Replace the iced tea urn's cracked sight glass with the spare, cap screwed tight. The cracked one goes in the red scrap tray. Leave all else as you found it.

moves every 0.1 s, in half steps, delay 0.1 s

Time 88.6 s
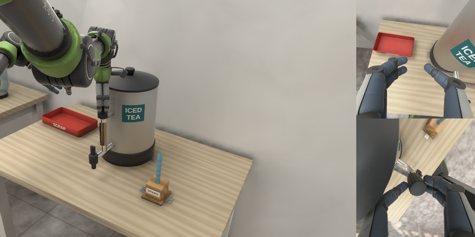C527 R446605483506598479525479406030t500476646i512523647m488523647e450537392 L401607514524580555591500459034t500526645i512475647m488475647e381572405

R500498496500494500500t500513496i500490497m500490497
R500500494500468500500t500524489i500481493m500480493
R498500494496434498500t500529485i500477491m500476490
R496498492496400496500t500527487i500480492m500478491
R496498490494376496500i500479492m500477491
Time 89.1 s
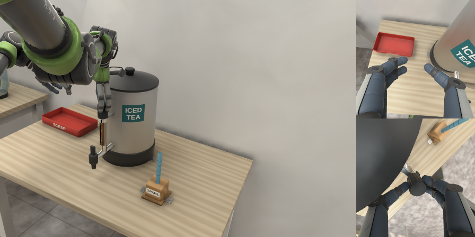C527 R446605483511597480547477415025t500479644i512521646m488522646e450536392 L401607514524580555591500459034t500526645i512475647m488475647e381572405

R498496490496364496500t500527487i500478491m500476490
R500496490496358496500t500528487i500477491
R500496488498358496500
R502496488498358496500
R504496488498358496500
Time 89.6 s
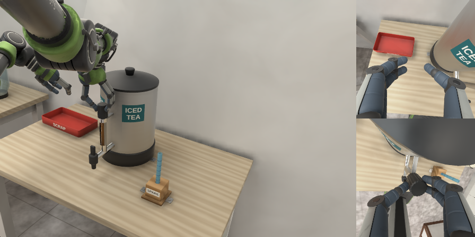C527 R445605483527596500596473496025t500479644i512521646m488522646e450531396 L401607514524580555591500459034t500526645i512475647m488475647e381572405

R506496490498358496500
R508496490500358498500
R510496492500358498500
R510496494500358498500
R510496496500358496500
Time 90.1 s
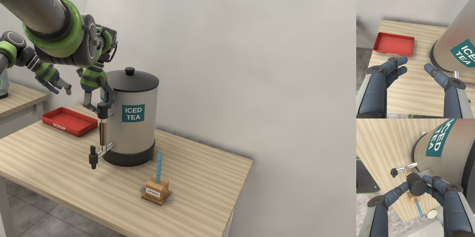C527 R446605482513596524549473583025t500479644i512521646m488522646e450529398 L401606514524580555591500459034t500526645i512475647m488475647e381572405

R510496498500358498500
R510496500500358498500
R510496502500358498500
R508496502500358496500
R506496504500358494500
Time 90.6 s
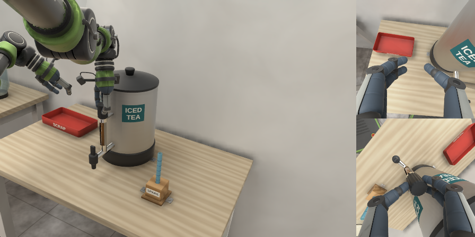C527 R447605482483596520442473577025t500480644i512521646m488522646e449526400 L402607514524580555591500459034t500526645i512475647m488475647e381572405

R504496504500356494500
R502496504500358492500
R500496504500360492500t500527488
R500492502502374492500
R498490502502392494500
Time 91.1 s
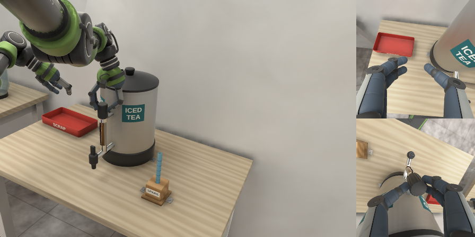C527 R447605483478597496404478486025t500479644i512521646m488522646e447530397 L402607514524580555591500459034t500526645i512475647m488475647e381572405

R500490500502430496500
R500492498
R500492496502490500500
Rt500526489i500478491m500477491
hold
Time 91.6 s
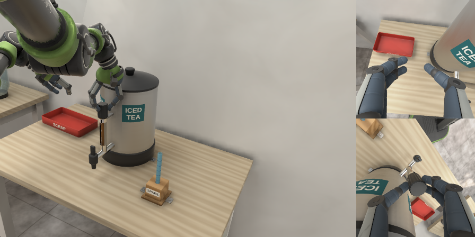C527 R447605483482598490412479457025t500479644i512521646m488521646e447533395 L401607514524580555591500459034t500526645i512475647m488475647e381572405

Rt500520492i500484494m500483494
Rt500507498i500494499m500494499
R500492496500502500500t500499500i500501500m500501500
Rt500498500i500502500m500502500
R502496496500508500500t500497499i500503499m500503499
R502500494500534502500t500497499i500503499m500504499
